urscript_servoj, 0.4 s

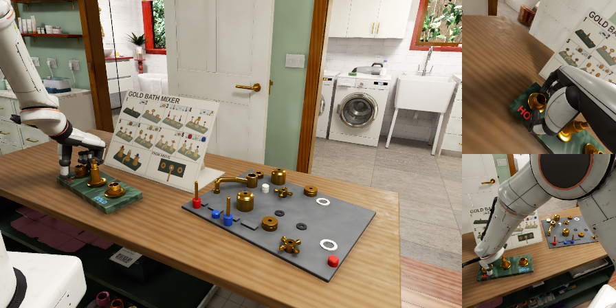R joints -20 33 110 -93 19 116, 679 186 28, 5 11 -99, 96 -26 2, 29, tips 24 32 156, 24 101 157, 9 64 90, -14 61 80, -31 60 73. Torso joints 547. Base. Camera -191 -369 464, 93 6 -36, 8 -100 2
servoj([-0.3508, 0.5826, 1.9273, -1.6211, 0.3310, 2.0176])
rq_move(201)
set_thumb([0.024, 0.032, 0.156])
set_index([0.024, 0.101, 0.157])
set_middle([0.009, 0.064, 0.090])
set_ring([-0.014, 0.061, 0.080])
set_little([-0.031, 0.060, 0.073])
set_torso([0.547])
set_base([0.000, 0.000, 0.0000])

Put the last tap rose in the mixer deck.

servoj([-0.3518, 0.5808, 1.9278, -1.6215, 0.3319, 2.0168])
rq_move(193)
set_thumb([0.024, 0.029, 0.161])
set_index([0.022, 0.104, 0.162])
set_ring([-0.015, 0.061, 0.080])
